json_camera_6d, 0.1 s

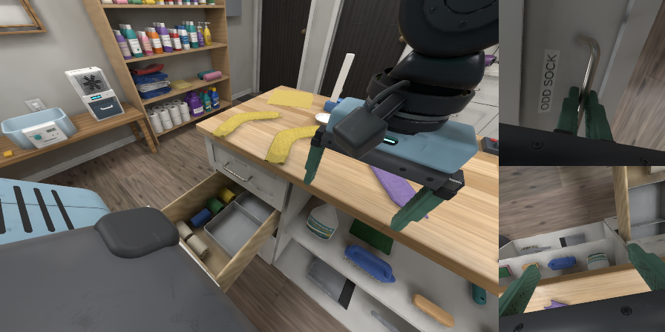R 143 42 249, 0 74 67, -77 -43 48, 110. L -261 341 613, 56 -8 82, -32 90 31, 10. Base. Head 40 42. Camera 1180, 0 -74 -67
{"right": {"position": [0.143, 0.042, 0.249], "rotation": [-0.642, 0.514, -0.569, -0.767, -0.430, 0.477], "gripper": 0.110}, "left": {"position": [-0.261, 0.341, 0.613], "rotation": [0.762, 0.435, -0.480, -0.318, 0.897, 0.308], "gripper": 0.010}, "base": [0.000, 0.000, 0.000], "head": [0.697, 0.734]}

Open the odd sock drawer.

{"right": {"position": [0.143, 0.042, 0.249], "rotation": [-0.642, 0.514, -0.569, -0.767, -0.430, 0.477], "gripper": 0.110}, "left": {"position": [-0.274, 0.349, 0.605], "rotation": [0.763, 0.438, -0.476, -0.326, 0.896, 0.303], "gripper": 0.000}, "base": [0.000, 0.000, 0.000], "head": [0.696, 0.734]}
